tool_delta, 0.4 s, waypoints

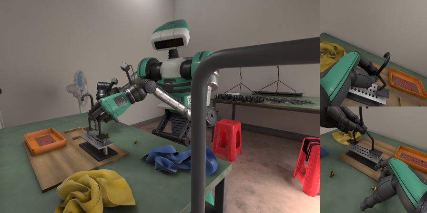R -251 225 714, 45 85 -27, -52 1 -85, 72, tips 15 -13 123, 15 106 124, 6 44 75, -10 40 66, -21 39 60. L -246 140 564, -81 52 25, 29 -1 96, 0, tips 14 -41 124, 23 -48 125, 5 -48 125, -10 -43 56, -22 -42 51. Base. Camera 286, -1 21 98, 100 4 0

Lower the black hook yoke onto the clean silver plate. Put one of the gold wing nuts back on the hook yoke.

R500500500500500500499t500500500i500500500m500500499r500501500l501500499 L498499502t502488496i498507497m500506497r500500500l501500501 B500500500
